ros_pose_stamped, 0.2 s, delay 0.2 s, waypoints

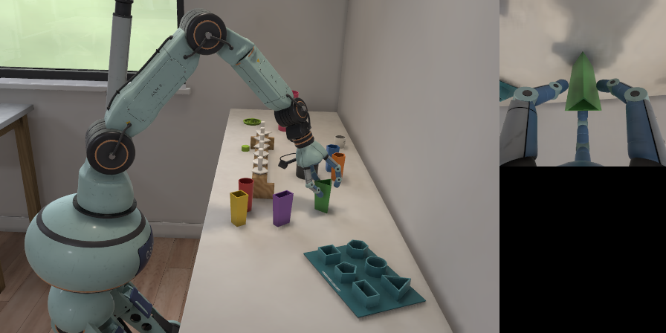R 559 160 79, 46 -6 -88, 57 79 24, 49, tips 0 -34 147, 28 16 146, -28 16 146. Base. Camera 347 -1156 673, -1 93 -38, 100 3 3
pose: {position: {x: 0.5587, y: 0.1604, z: 0.0790}, orientation: {x: 0.322, y: 0.916, z: 0.050, w: 0.235}}
gripper: {position: 0.0492}
thumb: {thumb_x: 0.0000, thumb_y: -0.0335, thumb_z: 0.1466}
index: {index_x: 0.0280, index_y: 0.0163, index_z: 0.1464}
middle: {middle_x: -0.0277, middle_y: 0.0160, middle_z: 0.1465}
base: {forward: 0.0000, left: 0.0000, turn_left: 0.000}

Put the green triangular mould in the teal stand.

pose: {position: {x: 0.5576, y: 0.1605, z: 0.0753}, orientation: {x: 0.321, y: 0.916, z: 0.055, w: 0.234}}
gripper: {position: 0.0486}
thumb: {thumb_x: 0.0000, thumb_y: -0.0326, thumb_z: 0.1473}
index: {index_x: 0.0277, index_y: 0.0164, index_z: 0.1469}
middle: {middle_x: -0.0286, middle_y: 0.0159, middle_z: 0.1469}
base: {forward: 0.0000, left: -0.0004, turn_left: 0.000}
